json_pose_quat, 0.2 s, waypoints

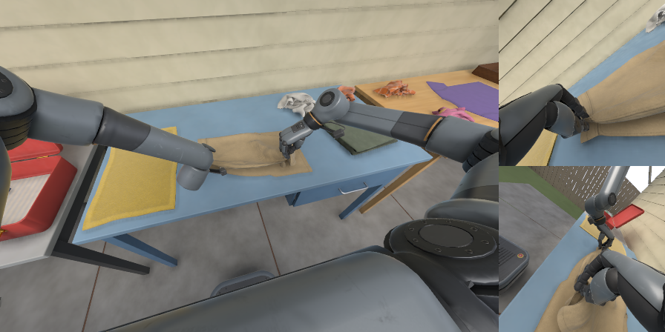R 496 -264 924, -1 1 -100, 11 99 1, 0, tips 11 49 119, 24 47 121, 6 46 64, -14 43 57. L 602 56 857, 38 0 -93, -93 -1 -38, 0, tips 17 -41 124, 24 -57 126, 6 -58 126, -13 -49 121. Base. Head -14 52. Camera 123 -19 1391, 60 -15 -78, -25 -97 0
{"right": {"position": [0.496, -0.264, 0.924], "rotation": [0.004, -0.053, -0.999, -0.007], "gripper": 0.000, "thumb": [0.011, 0.049, 0.119], "index": [0.024, 0.047, 0.121], "middle": [0.006, 0.046, 0.064], "ring": [-0.014, 0.043, 0.057]}, "left": {"position": [0.602, 0.056, 0.857], "rotation": [0.134, -0.697, 0.690, -0.138], "gripper": 0.000, "thumb": [0.017, -0.041, 0.124], "index": [0.024, -0.057, 0.126], "middle": [0.006, -0.058, 0.126], "ring": [-0.013, -0.049, 0.121]}, "base": [0.000, 0.000, 0.000], "head": [-0.250, 0.901]}

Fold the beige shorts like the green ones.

{"right": {"position": [0.497, -0.248, 0.902], "rotation": [0.004, -0.053, -0.999, -0.005], "thumb": [0.020, 0.065, 0.111], "index": [0.023, 0.031, 0.112], "middle": [0.006, 0.045, 0.064], "ring": [-0.013, 0.042, 0.058]}, "left": {"position": [0.601, 0.055, 0.855], "rotation": [0.141, -0.696, 0.689, -0.145], "thumb": [0.021, -0.071, 0.109], "index": [0.022, -0.037, 0.117], "middle": [0.006, -0.046, 0.120]}}
